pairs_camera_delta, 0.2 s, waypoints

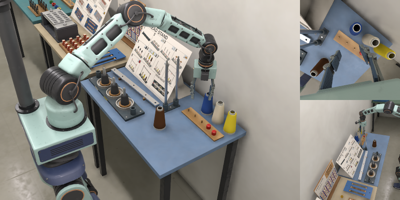R 237 -23 1652, 0 72 69, 99 7 -8, 64. Base. Camera 1151, 0 -79 -62

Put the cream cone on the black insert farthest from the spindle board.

position x=+53 y=+0 z=-3 rotation rx=-0.2 ry=+0.8 rz=-0.1 | base forward=+0 left=+0 turn_left=+0.0
